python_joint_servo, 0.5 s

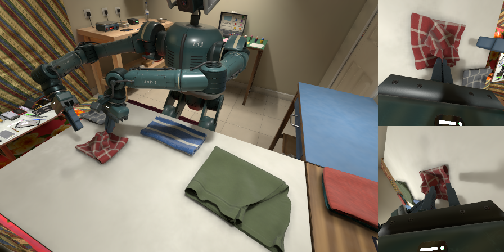R joints 72 52 -70 79 -70 68 -150, 566 -222 829, 18 62 -76, -11 -75 -65, 27. L joints 93 0 -96 71 88 -68 62, 519 -121 824, 20 -25 -95, -21 -96 21, 2. Torso joints 254. Base. Camera 889 336 1275, -73 -27 -62, -40 91 7
right.servo_j([1.261, 0.903, -1.221, 1.377, -1.219, 1.186, -2.620])
right.gripper.move(0.027)
left.servo_j([1.623, -0.009, -1.672, 1.231, 1.538, -1.190, 1.075])
left.gripper.move(0.002)
torso.move(0.254)
base.move(0.000, 0.000, 0.000)

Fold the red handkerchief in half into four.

right.servo_j([1.250, 0.897, -1.201, 1.331, -1.192, 1.196, -2.696])
left.servo_j([1.628, -0.119, -1.708, 1.134, 1.514, -1.241, 1.132])
left.gripper.move(0.003)
